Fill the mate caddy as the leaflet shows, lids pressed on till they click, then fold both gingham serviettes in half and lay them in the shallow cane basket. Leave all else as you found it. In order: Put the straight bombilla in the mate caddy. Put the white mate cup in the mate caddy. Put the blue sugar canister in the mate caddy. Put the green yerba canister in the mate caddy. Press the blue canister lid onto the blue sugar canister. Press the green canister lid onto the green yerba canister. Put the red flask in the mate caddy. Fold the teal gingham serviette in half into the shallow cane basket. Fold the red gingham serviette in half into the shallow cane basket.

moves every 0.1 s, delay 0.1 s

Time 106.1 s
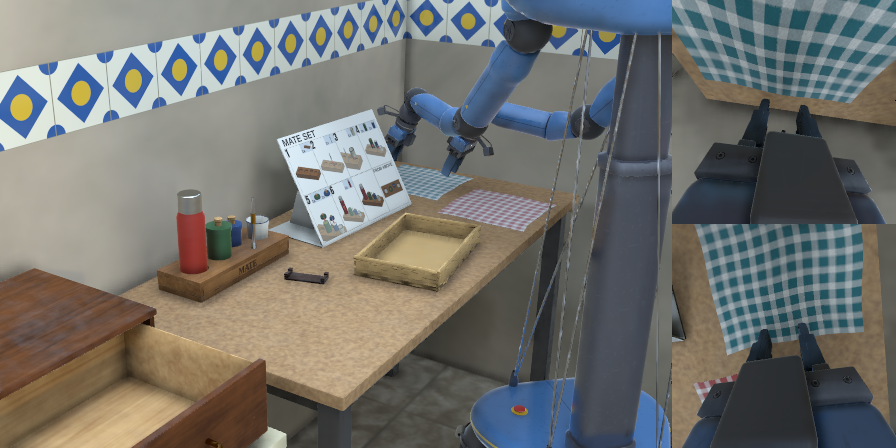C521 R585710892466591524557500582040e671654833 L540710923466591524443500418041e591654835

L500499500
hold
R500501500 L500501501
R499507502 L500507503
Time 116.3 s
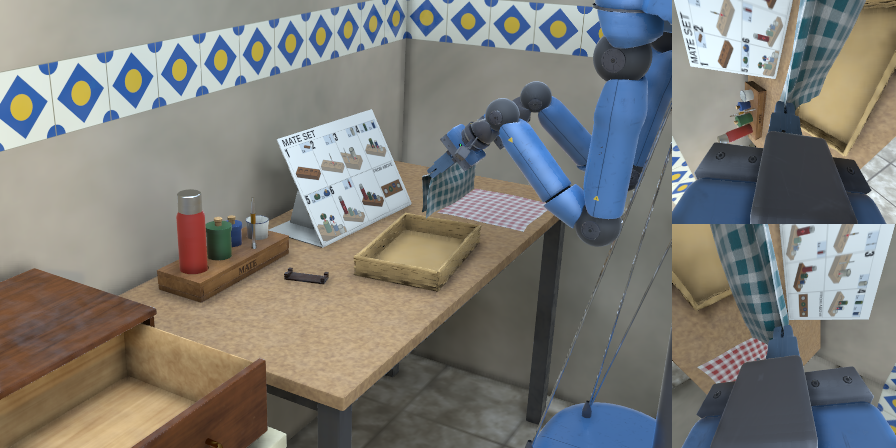C521 R583665795440571538440430538002e681673779 L554665750441571538560571462002e638675691

R475507491496498493500 L479507488496497493500
R466510487495497491500 L471511484495497491500
R461512485495496489500 L467512481494496489500
R460512484494495489500 L467512480494495489500
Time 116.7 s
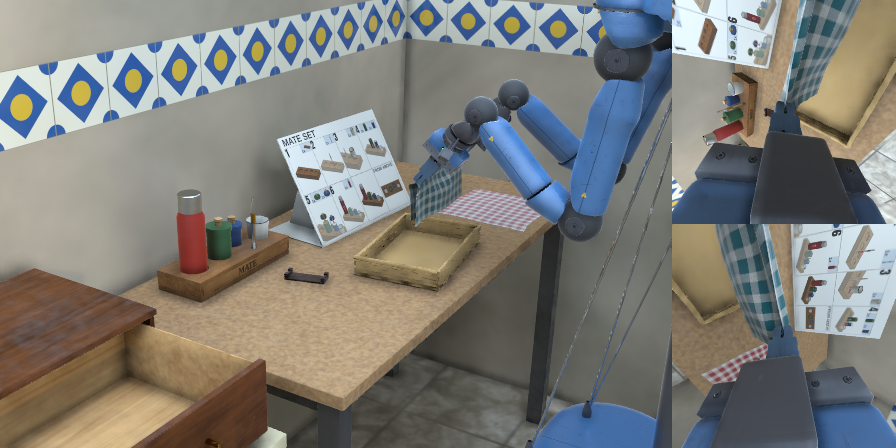C521 R571669791448579531431439540002e668670778 L544669744448580531569561460002e630674696

R462511485494496489500 L468511481494496490500
R465510487495496490500 L472509482494496491500
R473507490496497493500 L479507486495497493500
R483505493497498496500 L485505491497498495500
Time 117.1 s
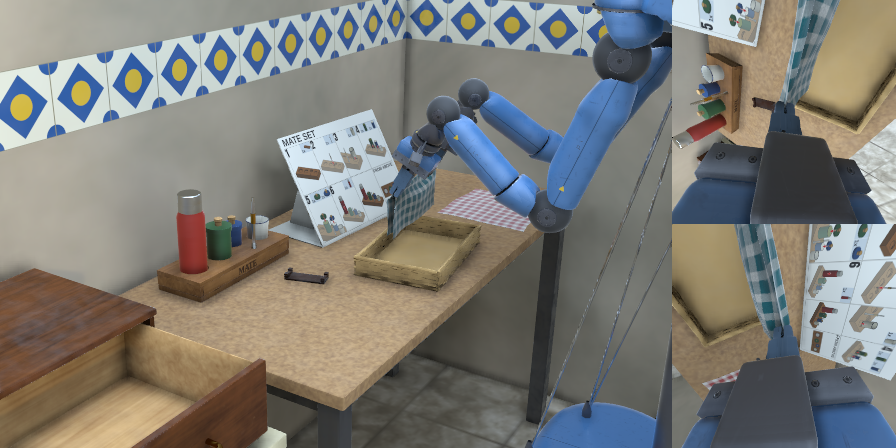C521 R553674784460590520420456540002e647659777 L529674736461590520580544460002e612670701

R492502497498499498500 L493501495
R498500499 L499499498
hold
hold
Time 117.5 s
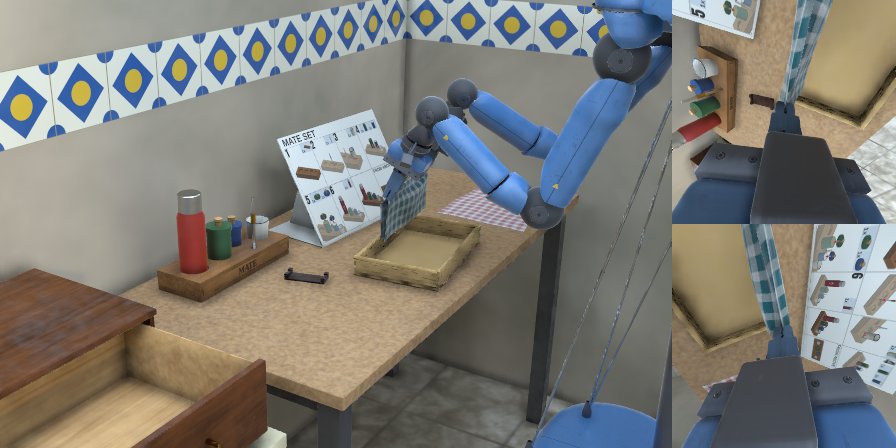C521 R551675783462591518419458540002e645657777 L527675734462591519581542460002e610669701

hold
hold
hold
hold
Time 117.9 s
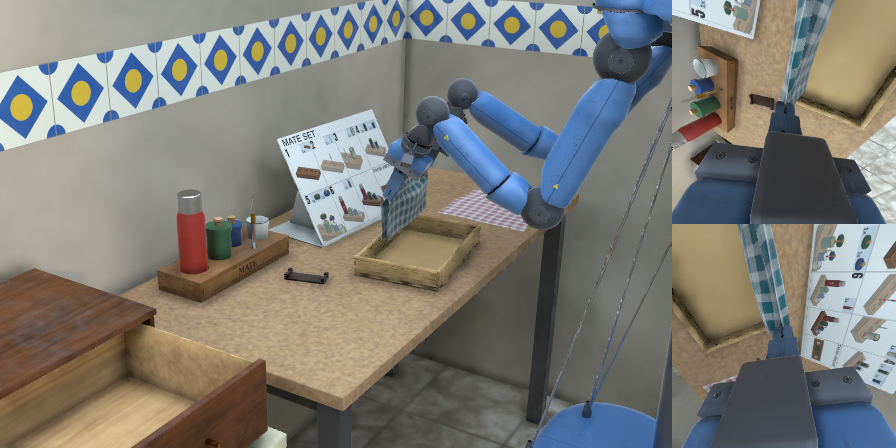C521 R551675783462591518419458540002e645658777 L527675735462591519581542460002e610669701

R495507501 L494507500
R488516502 L488516501
R483525503 L484524502
R482531503 L482530501500499500500
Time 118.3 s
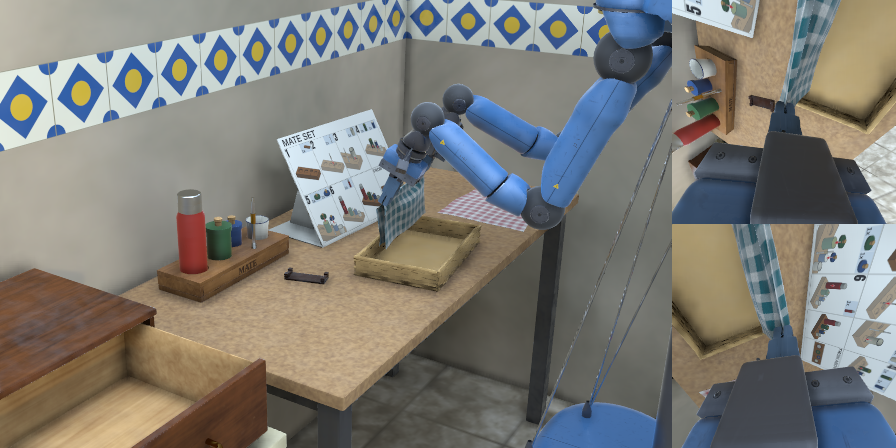C521 R547680783462591518419458540002e644657777 L524680735462591519581542460002e609669701

R490531501 L490532499
R501529498 L501530497
R512525494 L512524494
R519521492 L519519491
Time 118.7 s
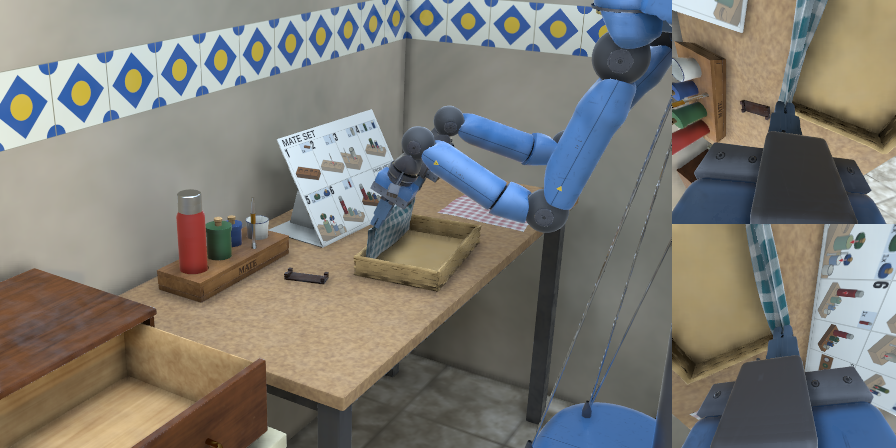C521 R544693783462591518418458540002e644657777 L521693735462591519582542461002e612670700

R521519491 L521518490499500500500
R521519490500500499500 L521519490499500499500
R521519490499500497500 L520519490499500498500
R520520491499500497500 L519520490499500498500
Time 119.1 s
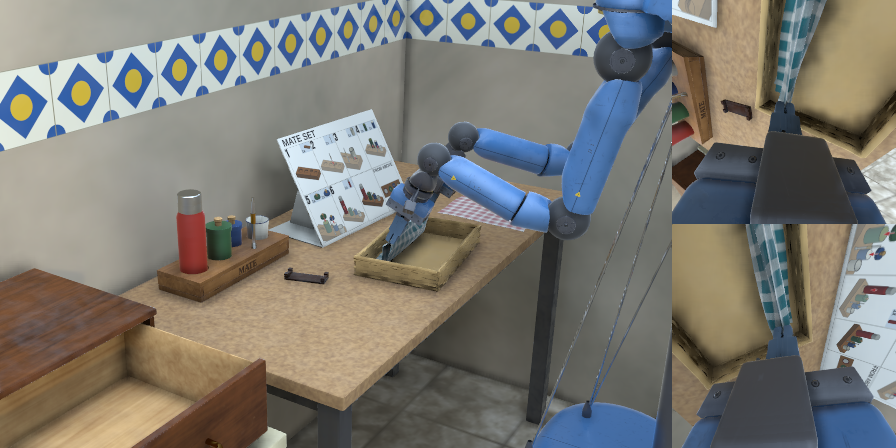C521 R554702779462591518418458540002e653663776 L530702730463591518582541460002e623673696

R520521491499500497500 L519520490498500497500
R520520491499500496500 L520520491498500496500
R520520491498500496500 L520520491498500496500
R520521491498500496500 L519520490498500496500
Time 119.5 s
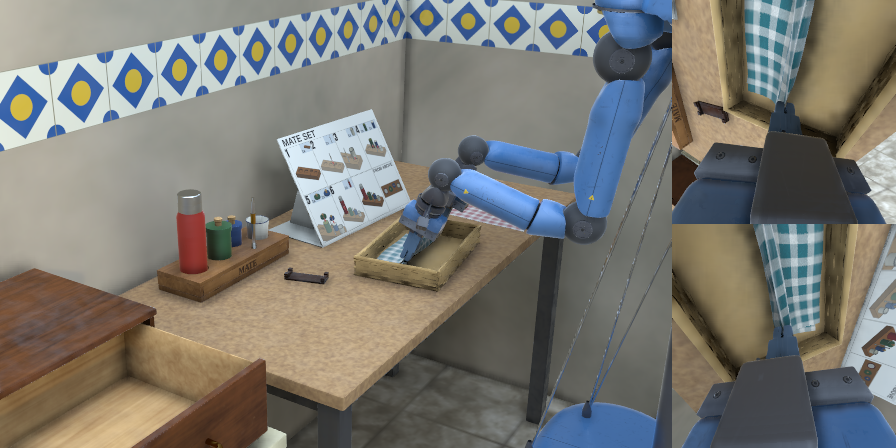C521 R562711774467593516416464541002e660666776 L539711726468593516584536459002e631675693

R518518492499500496500 L517518491498500497500
R515515494499500496500 L514515493498500497500
R508508497 L508508496
R503503499
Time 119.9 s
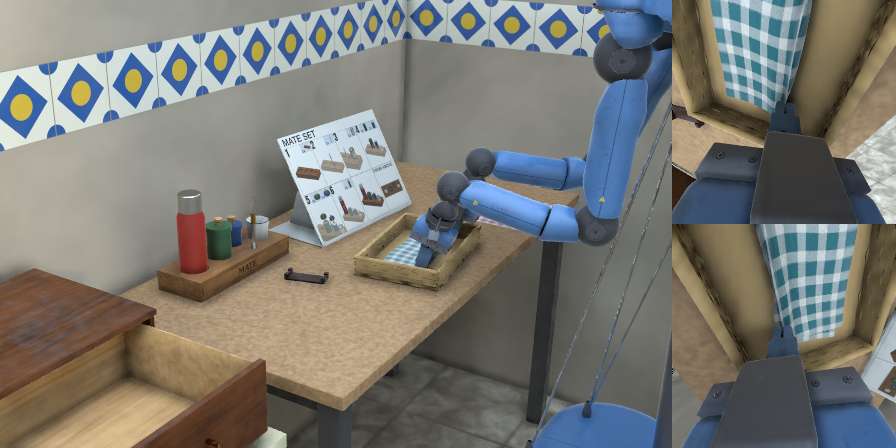C521 R569718771472595513414469541002e665668775 L546718723472595513586531458002e638675691

L500501500
hold
R500500501500500500511 L500500500500500500511
hold
hold
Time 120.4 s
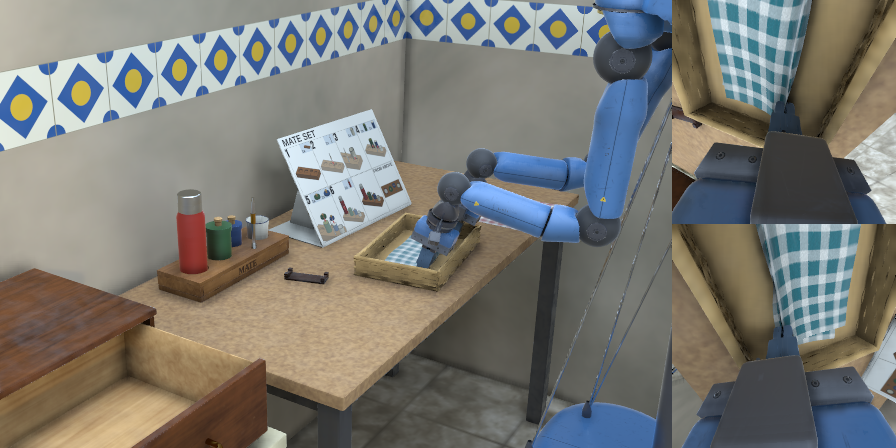C521 R570719771472595513414469541002e665669775 L546719723472595514585531458002e638675690

hold
hold
hold
hold
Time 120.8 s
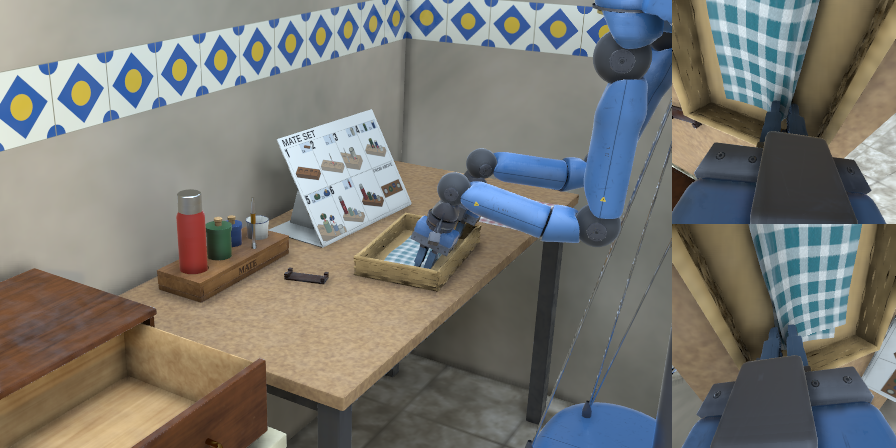C521 R570719771472595513414469541013e665669775 L546719722472595513586531458013e638675690

hold
R500500500500500499500
R502499499499500497500 L502499499499500497500
R504497498497500494500 L504498498497500494500
R506497497496500491500 L506497497496500491500
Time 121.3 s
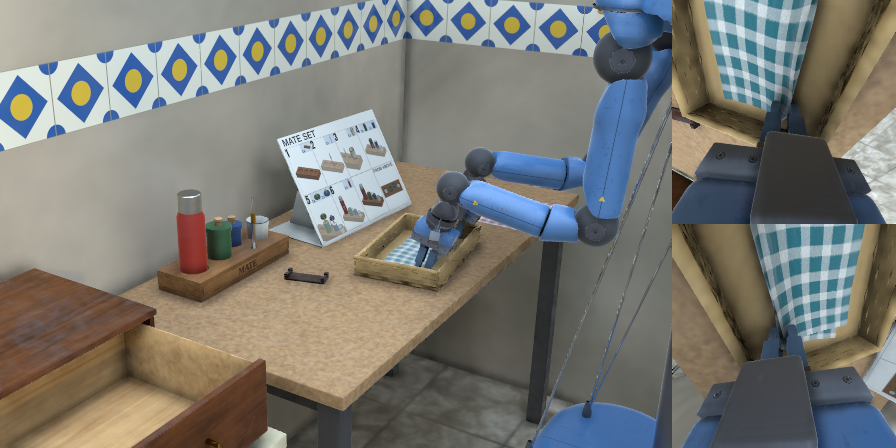C521 R570718771475596512413472542013e664668775 L547718722475596512586528458013e637675691

R507496496495500490500 L508496497495500489500
R508490496495500491500 L507489496495500491500
R508482498497500494500 L507481498497500495500
R507471504501500501500 L507471505501500502500
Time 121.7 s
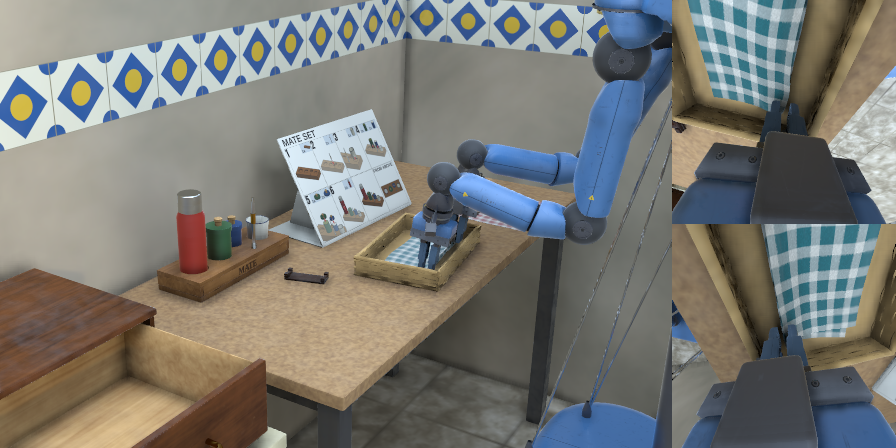C521 R573715769488599505411487543013e660666776 L550715721488599505589513457013e631675693

R509465511503501507500 L508466514505500507500
R517478526 L512479529505500505500
R524495540500502500500 L516496544503500501500
R526503546499502498500 L518504551502500499500
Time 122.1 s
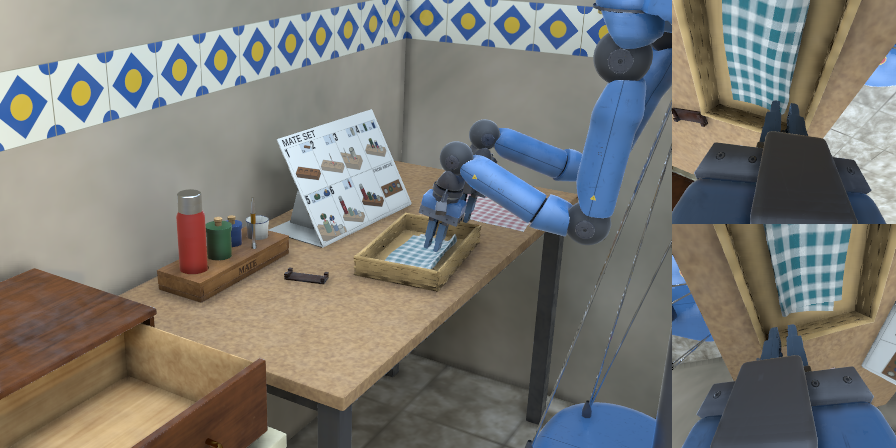C521 R579704777483598508412481544013e665668778 L555704730482598511588521458013e633675693

R525504547499502497500 L518504551502500498500
R525504546499502497500 L519503550502501497500
R527504544499502498500 L520503549501502497500
R528504544499503498500 L521502549500502498500
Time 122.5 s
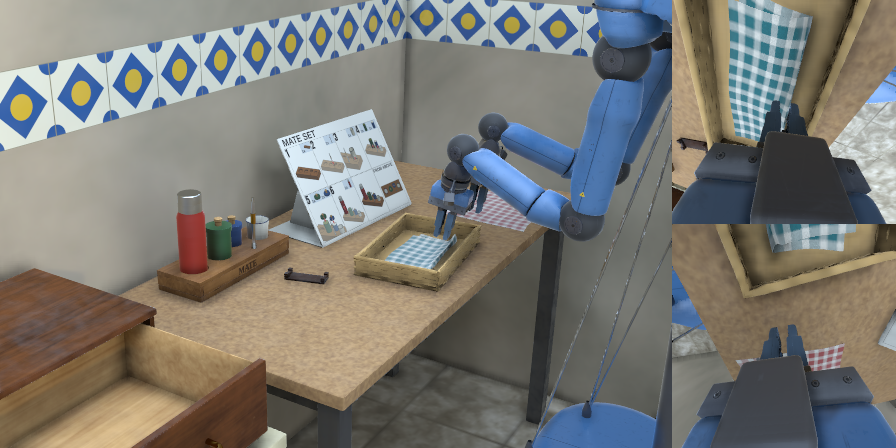C521 R591706798487599506413486547013e673671783 L563706753485598512588519457013e631674697

R526503545499503497500 L522501549500502498500
R526503546499502497500 L522500549500503497500
R526504545500502497500 L521500549500503497500
R526504545500502497500 L521501548499503497500
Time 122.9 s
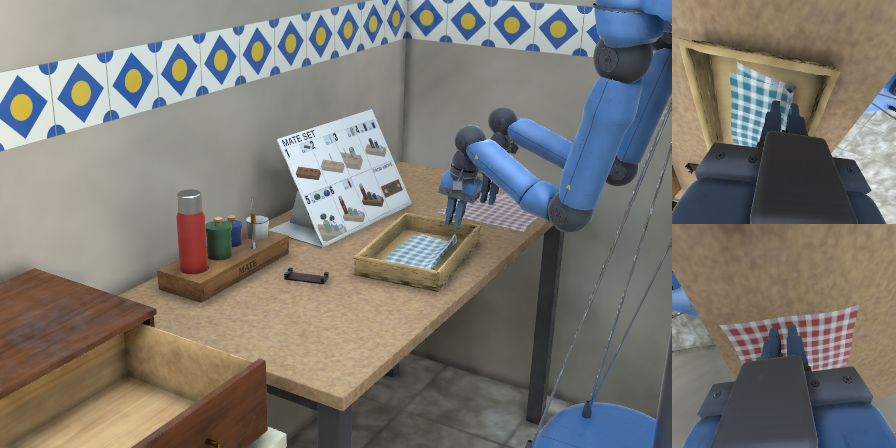C521 R603707818491599504414490550013e679673787 L573706774489599512587515454013e627673706

R526503545499502497500 L522500547499503497500
R526503545499503498500 L523500548499502497500
R526503545499503498500 L523501547499502497500
R526503545499502497500 L524502546498503497500
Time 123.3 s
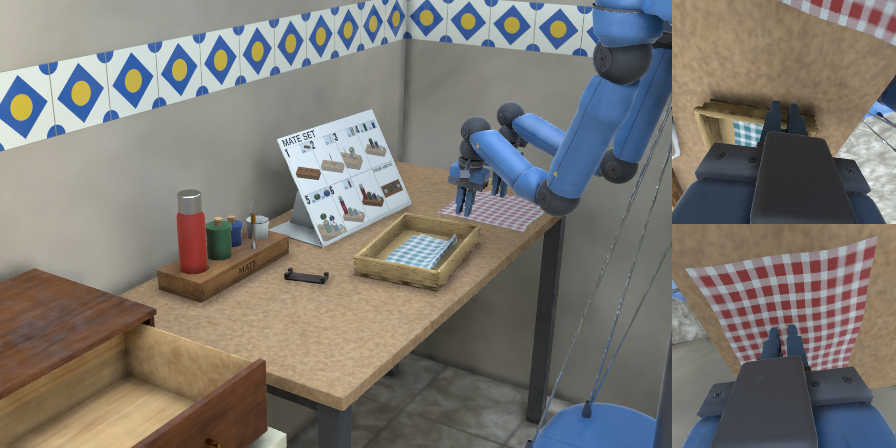C521 R615709839494600502416494554013e681673792 L583707796494599510586510450013e623668720

R526503545499502497500 L525503545497504497500
R525503544499502497500 L526505543496504497500
R524503541500502497500 L526507539496504497500
R519502532500502498500 L522506529496504498500
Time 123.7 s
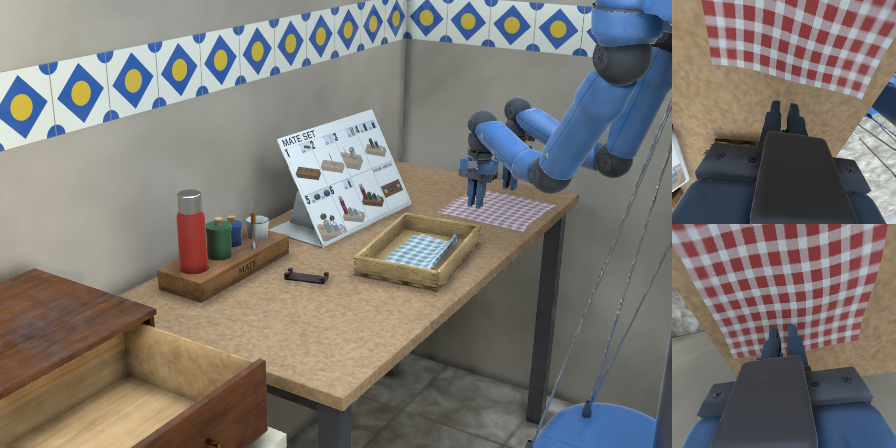C521 R628711861499600500418499557013e680671802 L596710818499600503583503444013e623658740

R513501522 L517505517497503499500
R506500510 L509503508
R501499502 L502500501500500500500
R500499499
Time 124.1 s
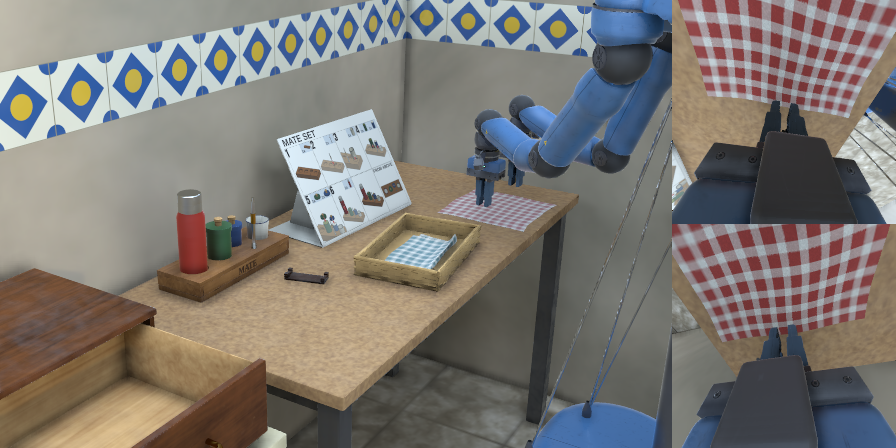C521 R632711867499600500418500558013e680670805 L601711823500600500582500442013e623654746

hold
hold
hold
R500500500500500500527 L500500500500500500527
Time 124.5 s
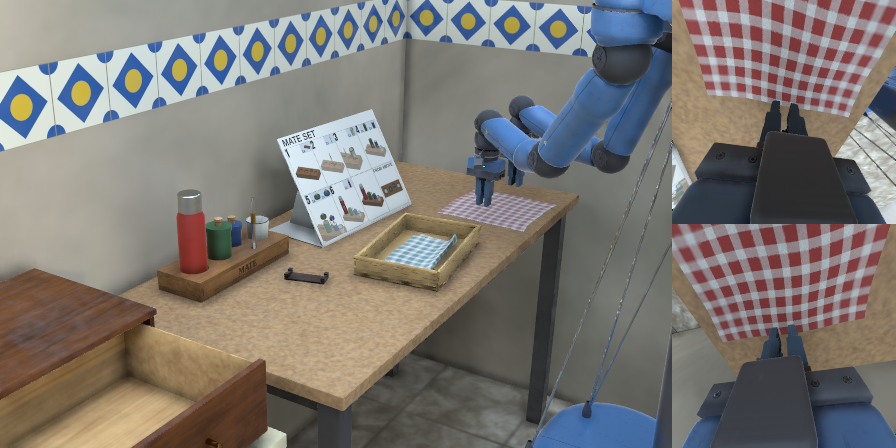C521 R632711866500600500418500558013e680670805 L601711822500600500582500442013e623654746

L500500500
hold
hold
hold
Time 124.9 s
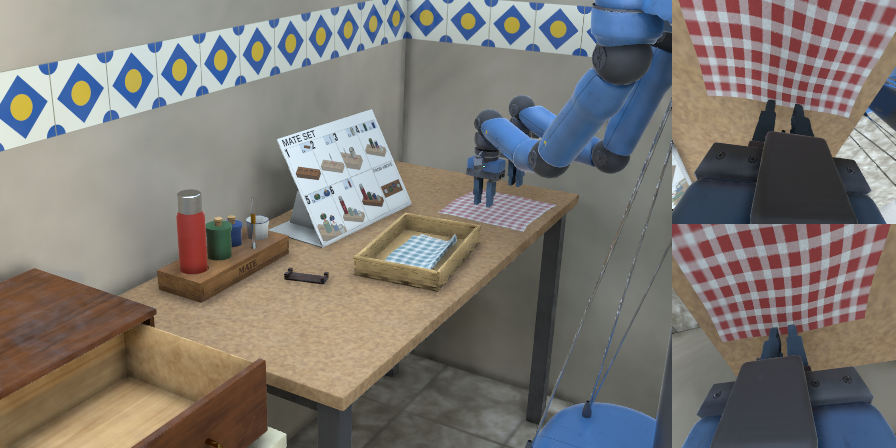C521 R632711866500600500418500558015e680670805 L601711822500600500582500442033e623654746

hold
hold
hold
R499503500 L500504501
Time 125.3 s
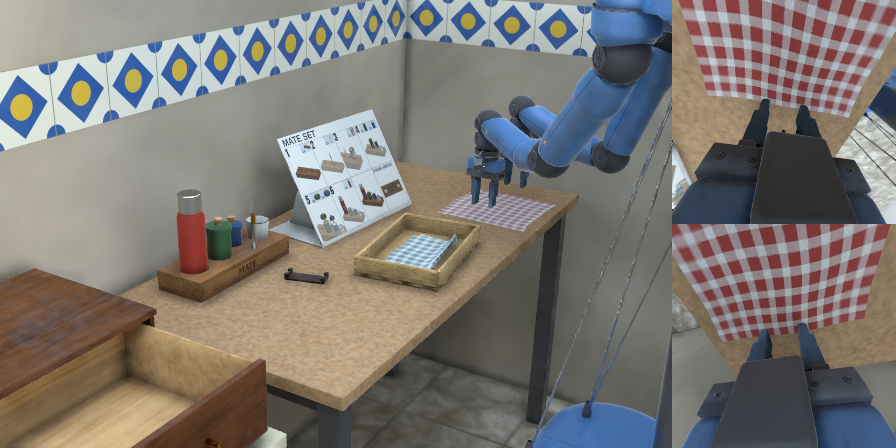C521 R632711867500600500418500558040e680670805 L601711822500600500582500442040e623654746

R499510502 L499511502
R498518504 L498518503
R498523504 L497523504
R498521503 L498521504
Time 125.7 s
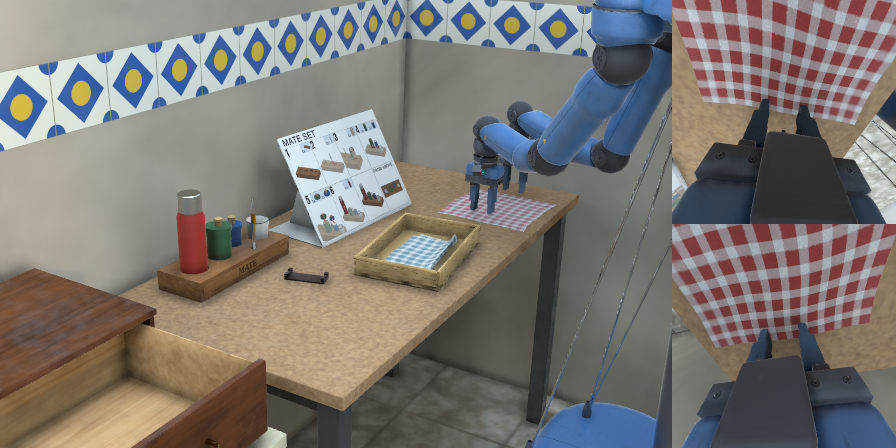C521 R631717868500600500418500558040e679670805 L600717823500600500582500442040e623653747

R499514502 L499513502
R500507501 L500507500
hold
hold
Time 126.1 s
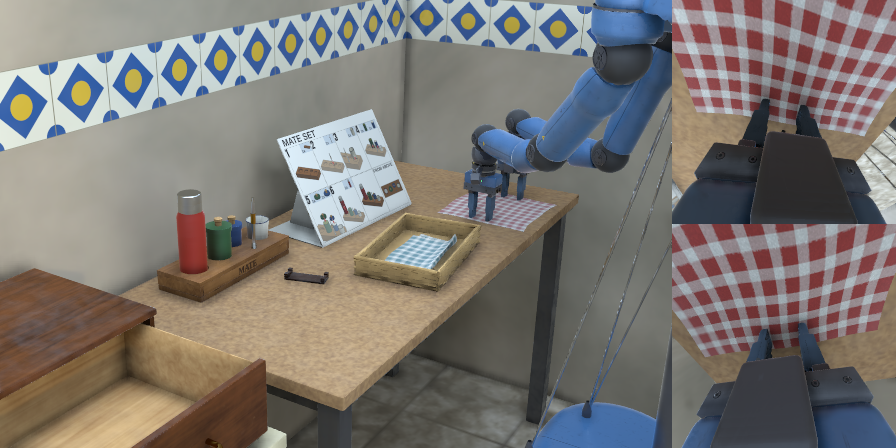C521 R631722868499600500418499558040e679669805 L600722824500600500582500442040e622651749

hold
R500503499500500500492 L500502500500500500492
hold
hold
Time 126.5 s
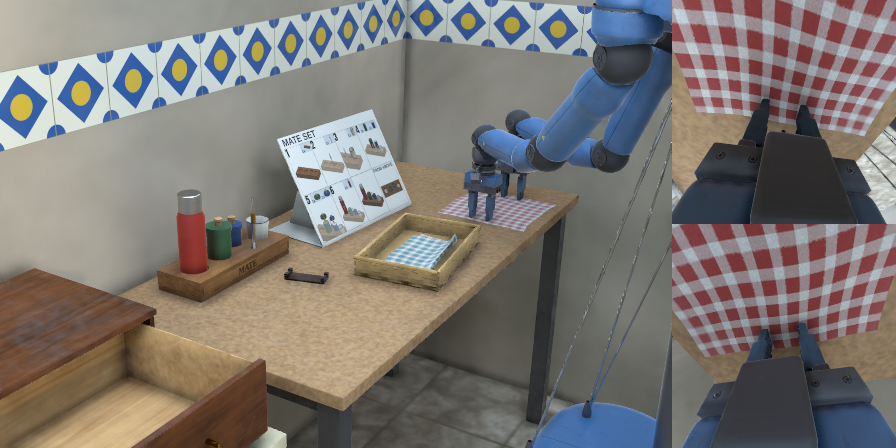C521 R631722868500600501418499557040e679669805 L600722824500600500582500442040e622651749

R501503500499500500500
R500503500499500500492 L500502500
L500502500500500500492
R500503500500500500492
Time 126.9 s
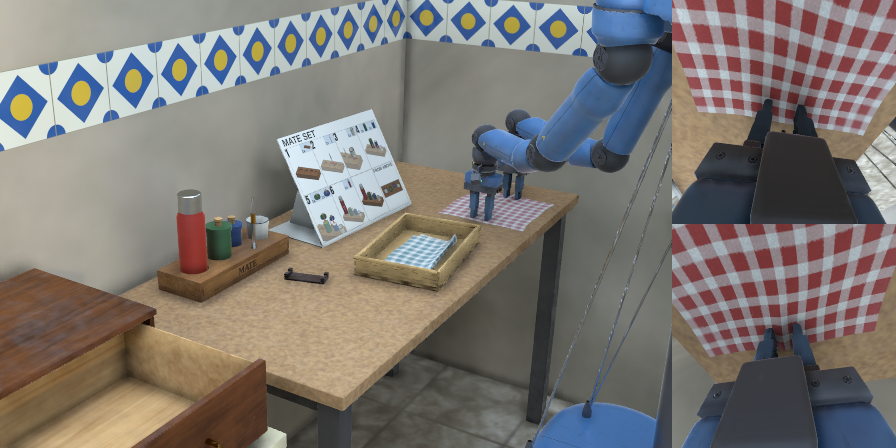C521 R631722868500600500418500558025e679669805 L600722824500600500582500442027e622651749

L499502500500500500492
R500503499500500500492
L500502500500500500492
R500503500499500500496
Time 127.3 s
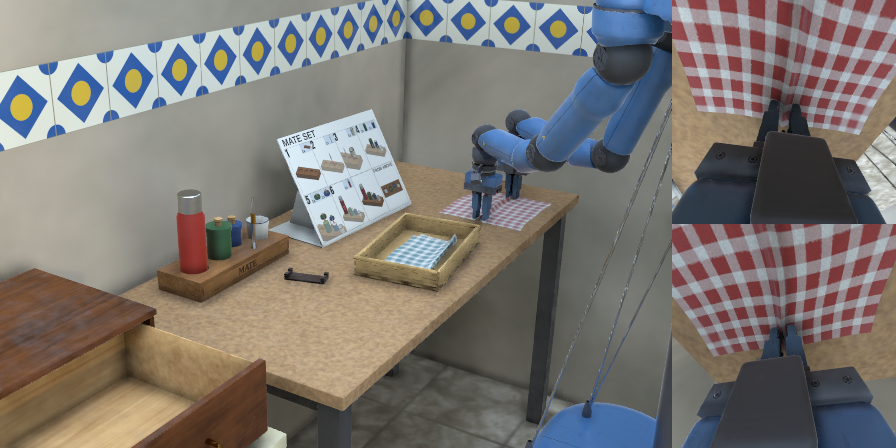C521 R631722868500600501418500558011e679669805 L600722824500600500582500442012e622651749

L500502500500500500496
R500503500500500500497
L500502500500500500497
hold
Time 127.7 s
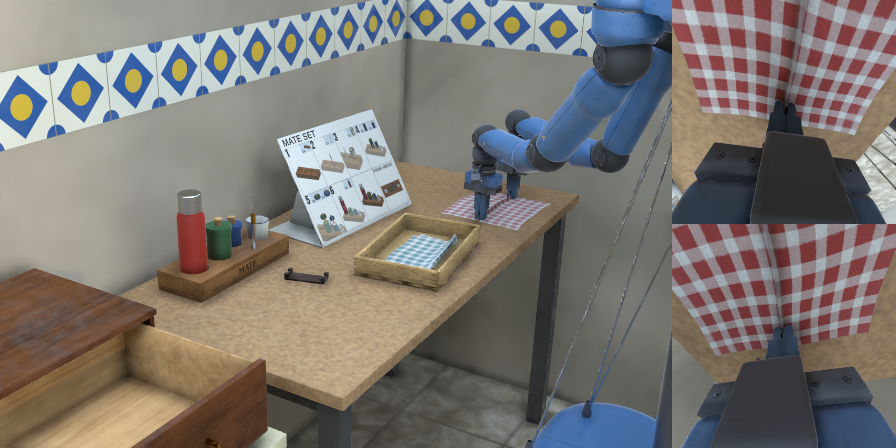C521 R631722868500600501418500558002e679669805 L600722824500600500582500442002e622651749

R500503500499500500500
R500503500499500500497
hold
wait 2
R500492500501500501500 L499491500500500501500
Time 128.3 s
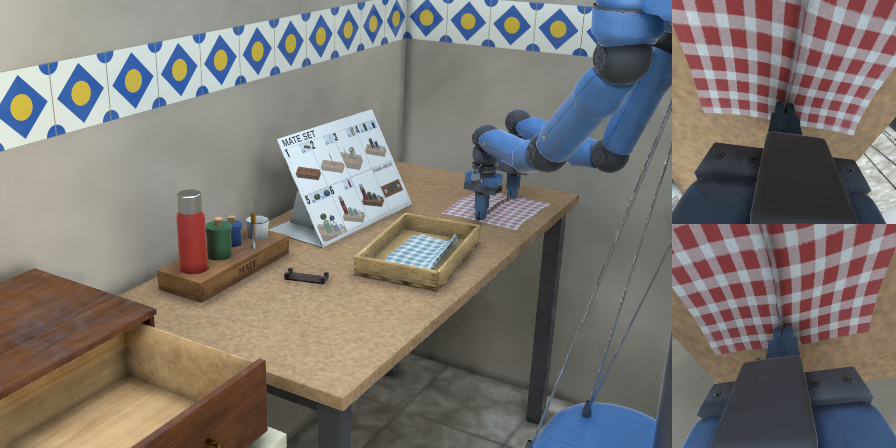C521 R631722868500600500418500558002e679669805 L600722824500600500582501442002e622651749

R500479500501500503500 L499479500501500502500
R500467500502500504500 L500467500502500503500
R500459499503500504500 L501459499503500504500
R499455498504500505500 L500456498504500505500
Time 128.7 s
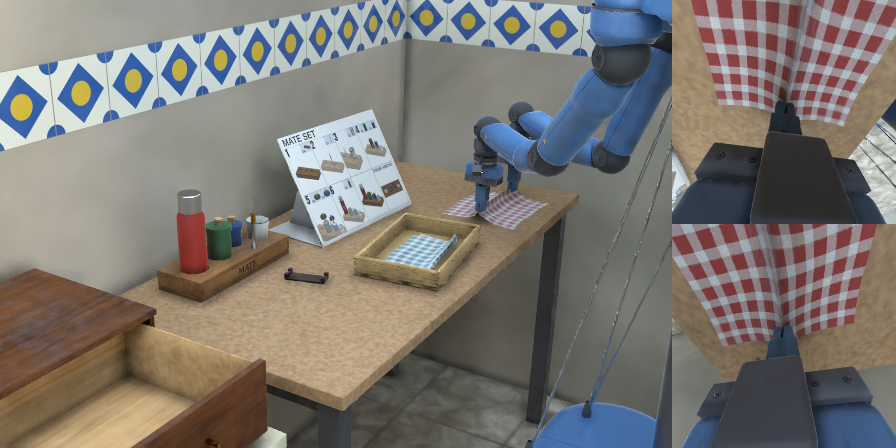C521 R631711869495600503418495558002e680670804 L599711825496600503582505443002e624654745

R496455498504500506500 L496456497504500506500
R487457495505499508500 L488456494505499509500
R477459492507499510500 L479458490506499511500
R467463486508498512500 L470463484508498513500
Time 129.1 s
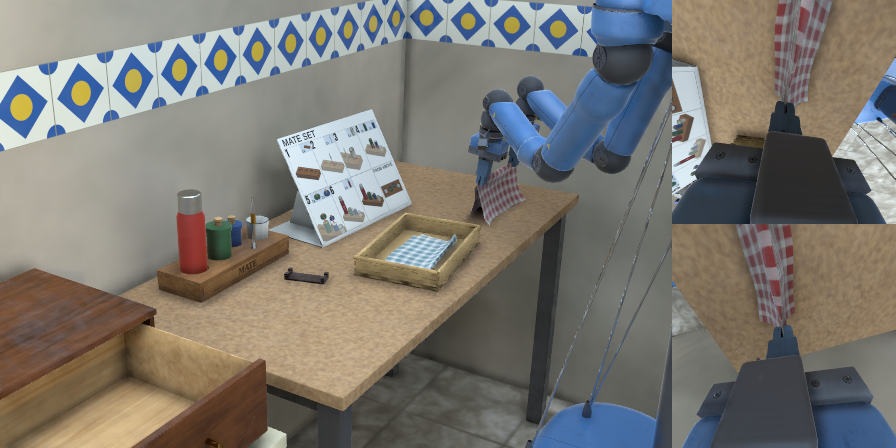C521 R628694867486599509419483556002e680670804 L597694823487599510581517444002e625656743

R461468480509497514500 L464468477509497514500
R460474472508498512500 L463474469507497512500
R462480466505498509500 L464480463505498509500
R464486462503497507500 L467486459504498506500
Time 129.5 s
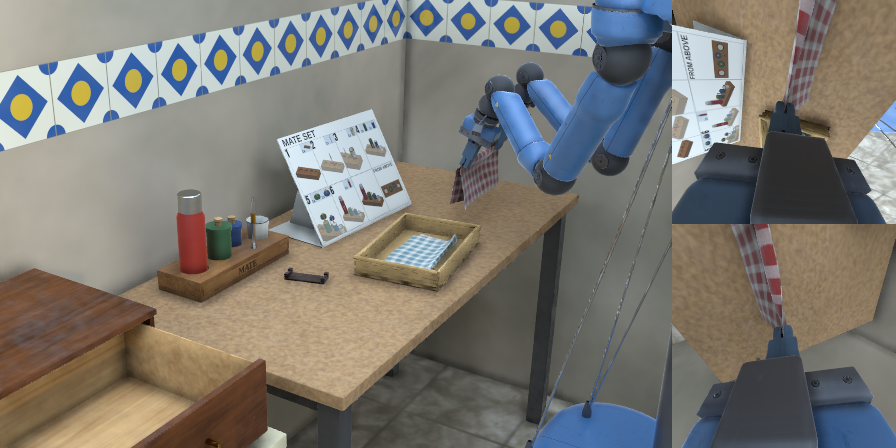C521 R612679859468592521423462550002e678670800 L583679813468592521578538450002e624662734

R466489459502497505500 L469490457502497505500
R468492457502498503500 L471492455501497503500
R469494456501498502500 L472494454501498502500
R470495455500498501500 L473495453500498502500
